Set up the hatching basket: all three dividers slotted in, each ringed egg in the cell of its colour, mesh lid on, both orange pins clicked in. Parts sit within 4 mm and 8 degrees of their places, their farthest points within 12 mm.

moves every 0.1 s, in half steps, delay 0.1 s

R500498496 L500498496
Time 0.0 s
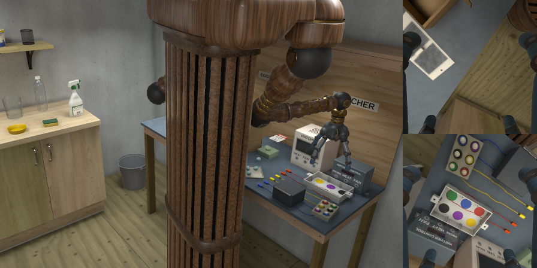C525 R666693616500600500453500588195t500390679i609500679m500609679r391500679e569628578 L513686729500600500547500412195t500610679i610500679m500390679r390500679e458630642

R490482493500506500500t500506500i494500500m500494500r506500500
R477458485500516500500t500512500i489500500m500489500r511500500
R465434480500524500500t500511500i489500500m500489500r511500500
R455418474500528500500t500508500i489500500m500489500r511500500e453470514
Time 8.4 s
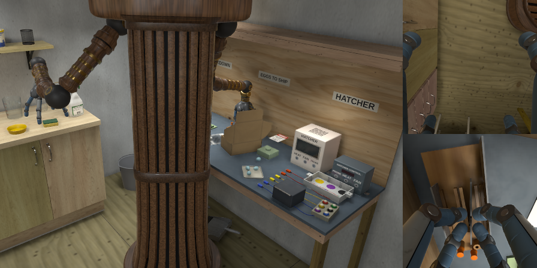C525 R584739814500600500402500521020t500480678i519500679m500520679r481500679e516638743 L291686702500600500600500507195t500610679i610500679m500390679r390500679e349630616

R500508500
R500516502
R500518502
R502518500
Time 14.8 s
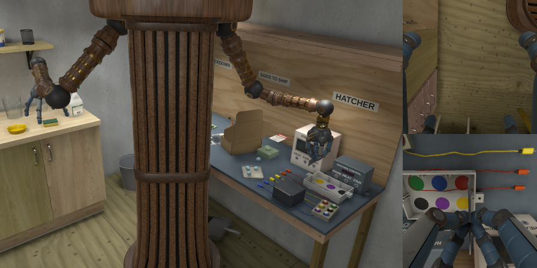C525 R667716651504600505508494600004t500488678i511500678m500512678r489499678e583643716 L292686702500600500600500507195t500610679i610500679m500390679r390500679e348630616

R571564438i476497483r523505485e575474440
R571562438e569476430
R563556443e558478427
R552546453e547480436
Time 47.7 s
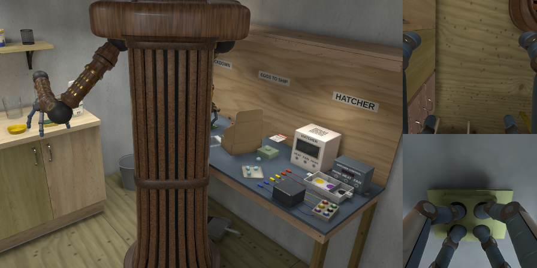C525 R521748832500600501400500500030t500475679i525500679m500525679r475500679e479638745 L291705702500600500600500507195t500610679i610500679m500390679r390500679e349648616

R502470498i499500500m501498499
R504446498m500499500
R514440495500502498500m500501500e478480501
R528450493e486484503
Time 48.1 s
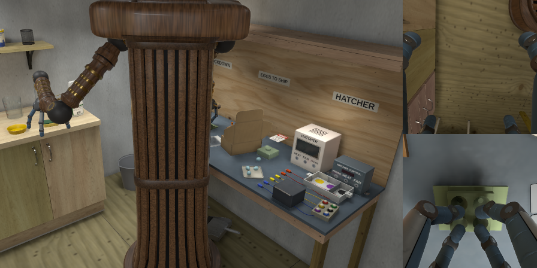C525 R522741832500600501400500500029t500475679i525500679m500524678r475500679e476637744 L292705702500600500600500507195t500610679i610500679m500390679r390500679e349648616

R556462491502502496500e500494506
R582476490504502496500e514502509
R597488487504504496500e527510511
R603496485506504496500e533514512
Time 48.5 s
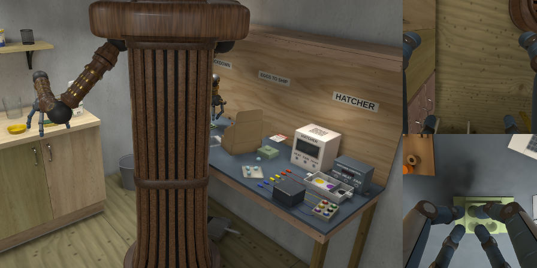C525 R535734830503600503400503502030t500475679i524500679m500525678r475500679e476635745 L291705702500600500600500507195t500610679i610500679m500390679r390500679e349648616

R605500485506502494500e535514512
R603500485506502494500e539514514
R603498485506504494500e543516514
R603498485506504494500e545514514
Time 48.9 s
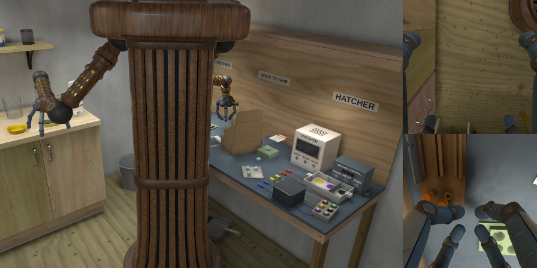C525 R558734827507600507400507504030t500475679i524500679m500525678r475500679e483638748 L292705702500600500600500507195t500610679i610500679m500390679r390500679e349648616

R603500485506504494500e547514516
R603502485506504494500e549512516
R601504485506502494500e551512515
R593508487506502494500e551512511
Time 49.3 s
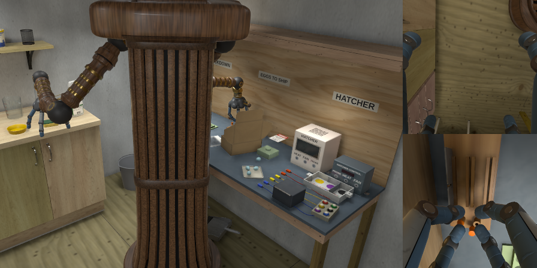C525 R580734825511599510401511507030t500475679i524500679m500525678r475500679e494641751 L292704702500600500600500507195t500610679i610500679m500390679r390500679e349648616

R570520491e542514506
R544528492504502496500e530514501
R522520495e514510497
Re504504498
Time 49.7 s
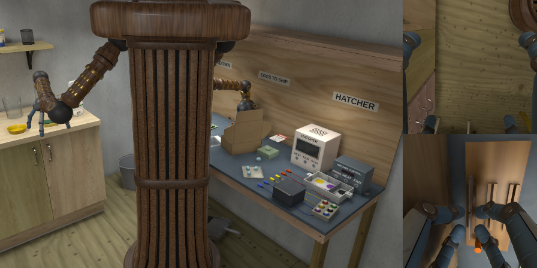C525 R594739823514598512401513509030t500475679i524500679m500525678r475500679e503644753 L292704702500600500600500507195t500610679i610500679m500390679r390500679e349648616

hold
hold
R504506500t500502500i498500500m500498500r503500500
R506516502t500501499i498500499m500498499r503500499
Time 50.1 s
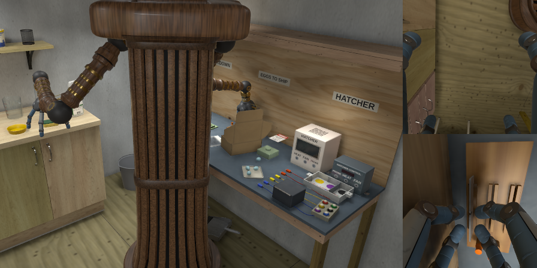C525 R594739824515598513401514509030t500475679i524500679m500525678r475500679e504644753 L291705702500600500600500507195t500610679i610500679m500390679r390500679e349648616

R506520502t500507497i489500495m500490495r511500495
R504522500t500503500i498500500m500497500r502500500
R504520498t500504498i494500497m500494497r507500497
R502518498t500497502i504500503m500504503r497500503
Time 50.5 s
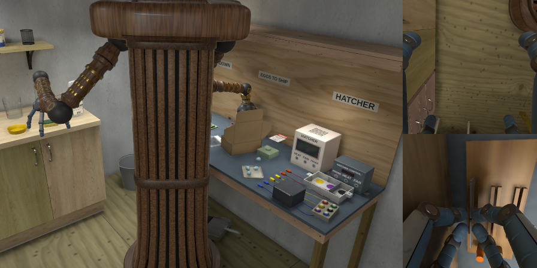C525 R594743824515598513401514509019t500480677i518500677m500519677r482500677e506645753 L292704702500600500600500507195t500610679i610500679m500390679r390500679e349648616

R500512498t500500501i499500500m500500501r501500500
R500508498t500506497i491500495m500491496r509500495
R500504496498500504500t500499500i501500500m500501500r499500500
R500502496496500504500t500504498i494500497m500494497r505500497
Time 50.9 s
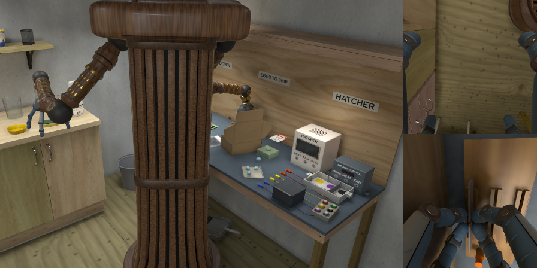C525 R594746824515598513401513509013t500483676i514500675m500515675r486500675e507647752 L291705702500600500600500507195t500610679i610500679m500390679r390500679e349648616

R498500496496500504500t500507497i489500495m500490495r511500495
R500498496496500506500t500510495i486500492m500487492r514500492
R500498496496500506500t500505497i491500495m500491495r511501494
R498498496494500506500t500492505i510500506m500510506r489501505
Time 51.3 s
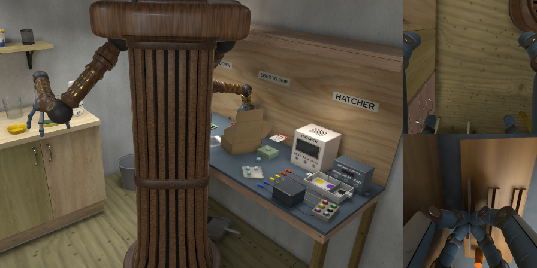C525 R594746823511599510401510509007t500486675i512500674m500512674r488499674e509646753 L291705702500600500600500507195t500610679i610500679m500390679r390500679e349648616

R498500496494500506500t500491506i512500507m499512507r487502506
R500498494494500506500t500491505i513499506m499512506r487502506e513486515
R500500494494500506500t500498501i504499501m500503501r496501502
R498498496496500506500t500501499i499500499m500499499r502500499
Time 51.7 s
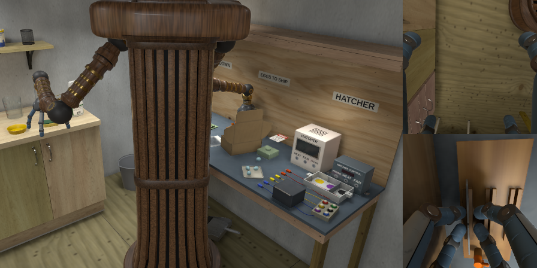C525 R593746822506600505401506509027t500477680i524500681m500523680r476500680e511644756 L291705702500600500600500507195t500610679i610500679m500390679r390500679e349648616

R498500494496500506500t500502499m500497499
R498498494494500506500t500502499i498500499m500498499
R500498496494500506500
R500500496496500506500
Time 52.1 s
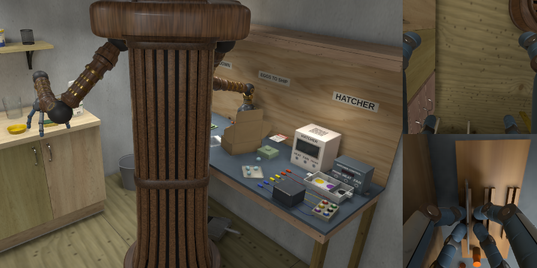C525 R592746822502600502400502508023t500479679i522500679m500521679r479500679e514642758 L291705702500600500600500507195t500610679i610500679m500390679r390500679e349648616

hold
R502500498
hold
hold
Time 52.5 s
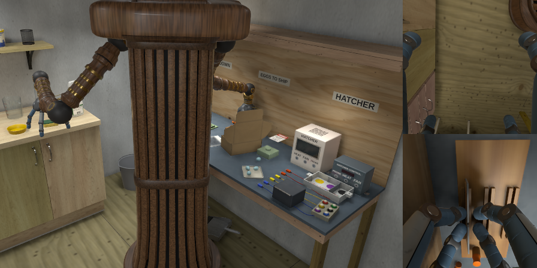C525 R591746821500600501400500508022t500479679i521500679m500521679r479500679e515642758 L291705702500600500600500507195t500610679i610500679m500390679r390500679e349648616

hold
R504500500t500505500i495500500m500495500r505500500
R506500502
Rt500506500i494500500m500495500r505500500
Rt500506500i494500500m500495500r506500500
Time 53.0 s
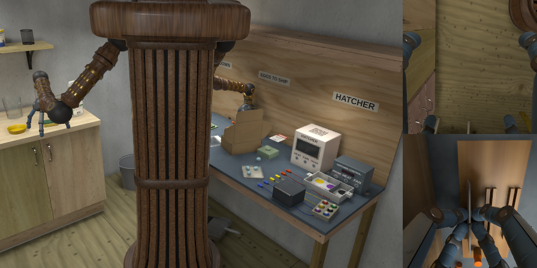C525 R592746822501600501400501508014t500483679i518500679m500517679r482500679e515642758 L291705702500600500600500507195t500610679i610500679m500390679r390500679e349648616

Rt500506500i494500500m500495500r506500500
Rt500501499i494500499m500494499r506500499
Rt500505497i493500496m500493496r507500496
Rt500512493i483499490m500484490r516500490
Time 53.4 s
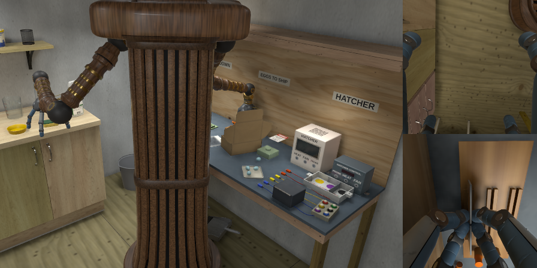C525 R592746822501600501400501508008t500486680i514500680m500514680r486500680e515642758 L291705702500600500600500507195t500610679i610500679m500390679r390500679e349648616

R504496500t500519489i475499483m499476484r524500484
R504478500t500519488i474499482m499475483r525500483
R504456498
R506436494r524501484e485476517
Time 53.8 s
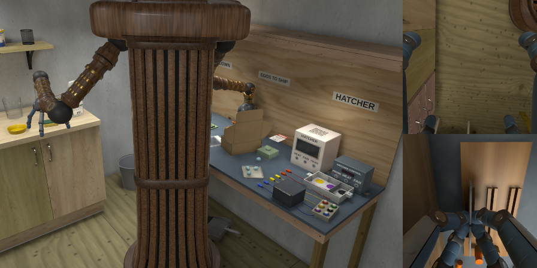C525 R592743822501600501400501508003t500489678i512501679m500512678r489500678e514642758 L292705702500600500600500507195t500610679i610500679m500390679r390500679e349648616

R511424485e483472519
R526420461i475498483e487480513
R543422432e490488506
R552428415e498494502
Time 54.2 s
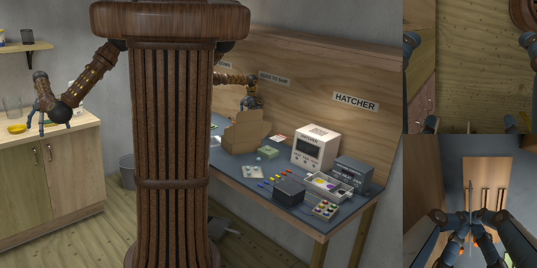C525 R596727816501600501400501508003t500489678i512501679m500512678r489500678e509638760 L291705702500600500600500507195t500610679i610500679m500390679r390500679e349648616

R555434407e506500502
R559438403e514504501
R559442403e522504503
R559444403e528504505
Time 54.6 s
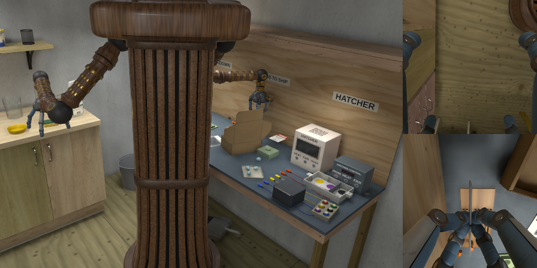C525 R608713796500600501400500508003t500489678i512501679m500512678r489500678e509638760 L292705702500600500600500507195t500610679i610500679m500390679r390500679e349648616

R559448401i475497483e534504504
R557450403e538506502
R553452405e547534480
R549456405e559574445
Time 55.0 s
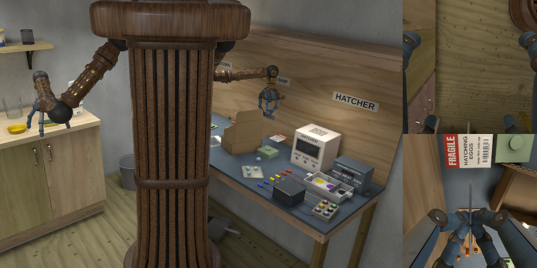C525 R620702776500600501400500508003t500489678i512501679m500512678r489500678e516639761 L291704702500600500600500507195t500610679i610500679m500390679r390500679e349648616

R547456402e570592420
R543460400e574588412
R528476426500502500500e551558435
R510492467i475496483m498476484r523502484
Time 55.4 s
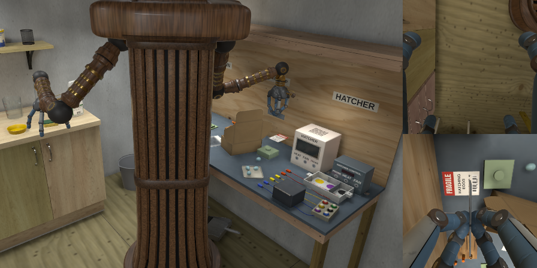C525 R629693755501600500400501509003t500489678i512501679m501512678r489500678e531656746 L292704702500600500600500507195t500610679i610500679m500390679r390500679e349648616

hold
hold
hold
R504500496
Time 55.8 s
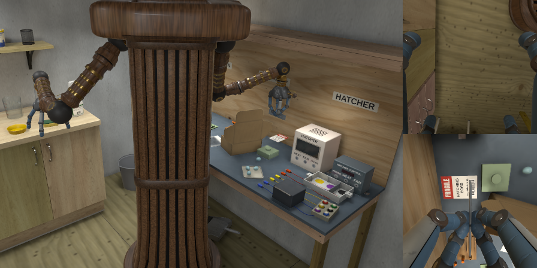C525 R629692754501600500400501509003t500489678i512501679m500512678r489500678e533659743 L291705702500600500600500507195t500610679i610500679m500390679r390500679e349648616

hold
hold
R504502496i475495482
R504502496
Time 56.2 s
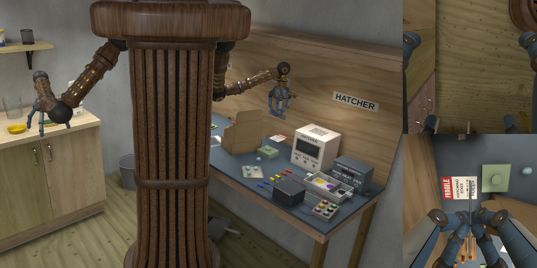C525 R629692753501600500400501509003t500489678i512501679m500512678r489500678e533659743 L292704702500600500600500507195t500610679i610500679m500390679r390500679e349648616

hold
hold
R504500498500528500500
R504500498500556500500
R504500500500568502500e490464543
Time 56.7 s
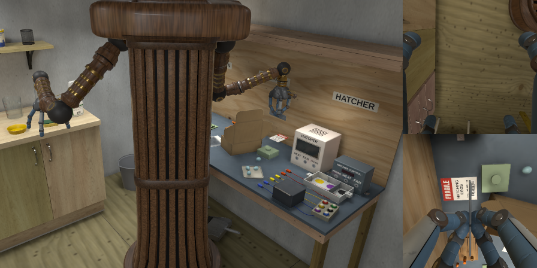C525 R630692753501600500402501517003t500489678i512501678m500512678r489500678e533658743 L292705702500600500600500507195t500610679i610500679m500390679r390500679e349648616

R504500500500564502500
R504500500498540500500
Ri475494482r523503484
R502498498
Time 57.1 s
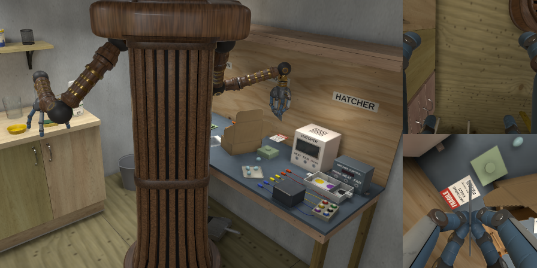C525 R630693754500600500418500557003t500489678i512501678m500512678r489500678e531652750 L291705702500600500600500507195t500610679i610500679m500390679r390500679e349648616

hold
hold
hold
R500502500
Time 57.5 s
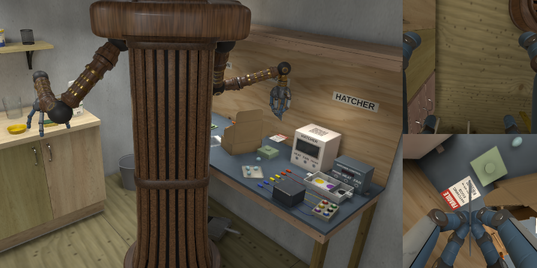C525 R630692753500600499418501557003t500489678i512500678m501512678r489500678e531652750 L292704702500600500600500507195t500610679i610500679m500390679r390500679e349648616

R500500502
R500500500
hold
hold
Rt501517489i475493482m497476483
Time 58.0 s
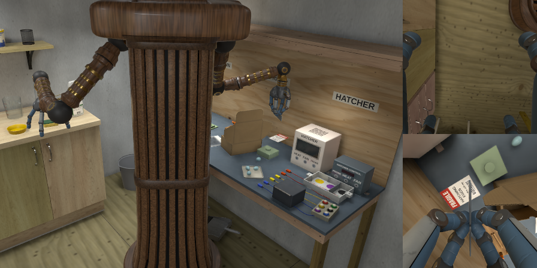C525 R630692754500600499418501557003t500489678i512500678m501512678r489500678e531652750 L292705702500600500600500507195t500610679i610500679m500390679r390500679e349648616

Re497488512
Re493474528
Re492464536
Re490458539
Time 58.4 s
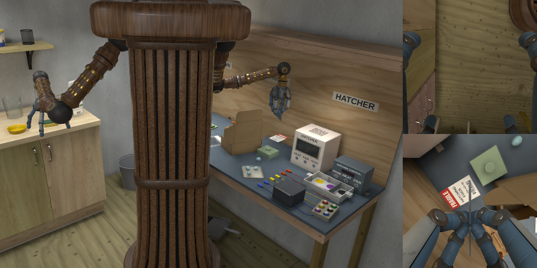C525 R630693754500600500418500557003t500489678i512500678m500511678r489500678e530650753 L292705702500600500600500507195t500610679i610500679m500390679r390500679e349648616

R502498500500500500500e492454538
Re494454536
Re494454536
Re494452536
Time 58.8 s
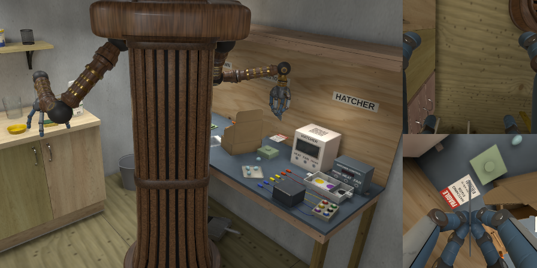C525 R630692754500600500418500557003t500489678i512500678m500511678r489500678e529640761 L291705702500600500600500507195t500610679i610500679m500390679r390500679e349648616

Re495460528
R502500498
hold
hold
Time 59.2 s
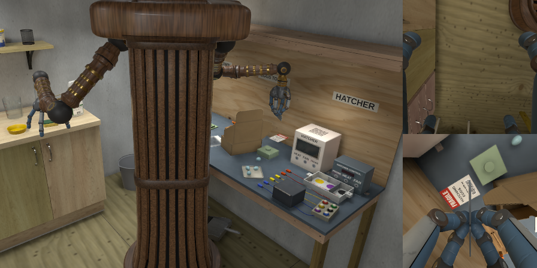C525 R630692754500600500418500557003t500489678i512500678m500511678r489500678e528632767 L291705702500600500600500507195t500610679i610500679m500390679r390500679e349648616

Rt501517489i475492483m497477485r523504485
hold
R504500496
R505502474
R505502444500502500500e512510493
R506504414500512500500e520512493
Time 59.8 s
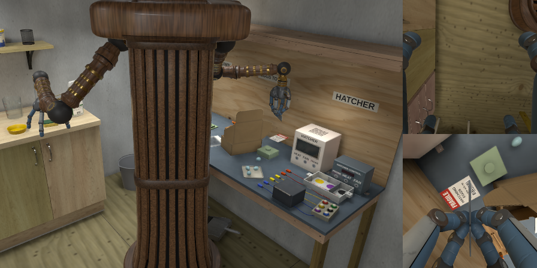C525 R630693752500600500418500557003t500489678i512500678m501512678r489500678e528633766 L291705702500600500600500507195t500610679i610500679m500390679r390500679e349648616

R509506391500522502500e530514491
R508510379498528502500e539518488
R508512377498528502500e543518486
R506516376496530502500e547520482
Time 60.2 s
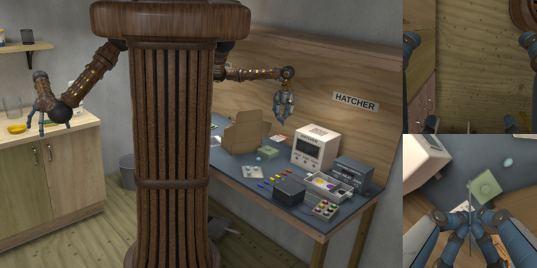C525 R631694730500600499427500568003t500489678i512500678m501512678r489500678e535636764 L291704702500600500600500507195t500610679i610500679m500390679r390500679e349648616

R506520376496530500500e553520479
R512522381498528500500e559520477
R518524389498528500500e569520471
R535534394496528502500e576518466
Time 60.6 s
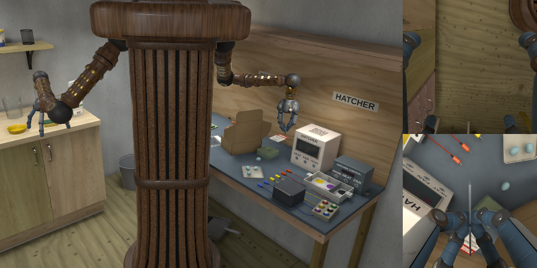C525 R633698704499600498443501582003t500489678i512500678m501512678r489500678e547641760 L292705702500600500600500507195t500610679i610500679m500390679r390500679e349648616

R551546399496528502500e586518460
R563552405496530500500t501518489i475491483m496477485e590514453
R568558411496530500500e590512449
R572560416498528498500e587508448
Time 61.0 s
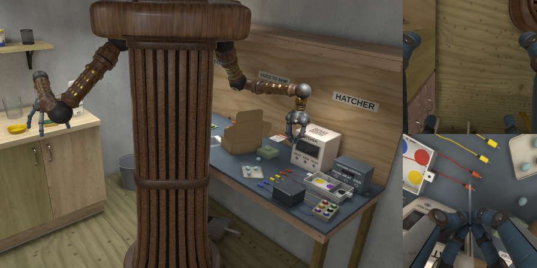C525 R643707682497600497463502593003t500489678i512500678m500512678r489500678e567644751 L292704702500600500600500507195t500610679i610500679m500390679r390500679e349648616

R574560418498528498500e585504442
R574560420496530498500e583500438
R576562420496530498500e581498434
R574560424496528498500e577496430
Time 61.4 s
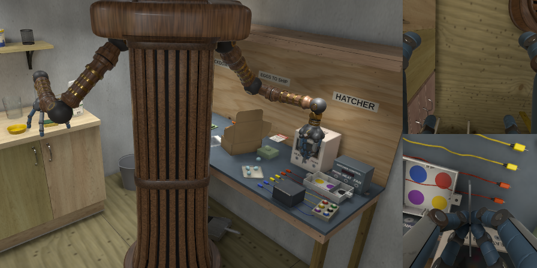C525 R658720664494600496484503599003t500489679i512500678m500512678r489500678e587645738 L292704702500600500600500507195t500610679i610500679m500390679r390500679e349648616

R571556428498526498500e571494428
R561546439498522496500t501518488i475491482r523505484e557494435
R548536452498516496500t501518488e541494446
R531520474498508496500t501518488
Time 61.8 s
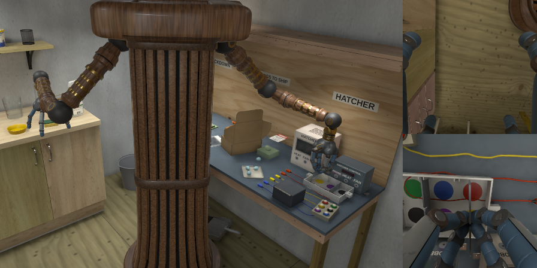C525 R673733649493600496504504600003t500489679i512500678m500512678r489500678e604644722 L292704702500600500600500507195t500610679i610500679m500390679r390500679e348648616

Rt501518489
Rt501518489
Rt501518489
R500498500t501518489m495477485
